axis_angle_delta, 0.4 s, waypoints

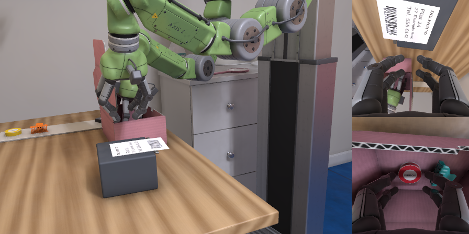R 558 -61 28, 26 -1 -97, 5 100 0, 61, tips 18 -38 147, 18 39 147, -18 36 147, -18 -36 146. L 637 175 140, -4 -34 -94, 99 -13 0, 26, tips 18 21 146, 18 -21 146, -18 -21 146, -18 21 146. Base. Camera 876 833 310, -47 -84 -27, -86 50 -5

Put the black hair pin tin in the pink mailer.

right position: -1.3 -0.6 9.0; rotation: -0.21 -0.18 0.96 7.2; gripper: 6.0; thumb: 0.0 0.0 0.0; index: 0.0 0.0 0.0; middle: 0.0 0.1 0.0; ring: 0.0 -0.1 0.0
left position: 0.0 0.0 0.0; rotation: 1.00 0.03 -0.03 0.1; gripper: 2.6; index: 0.0 0.0 0.0; middle: 0.0 0.0 0.0; ring: 0.0 0.0 0.0
base: 0.0 0.0 0.0
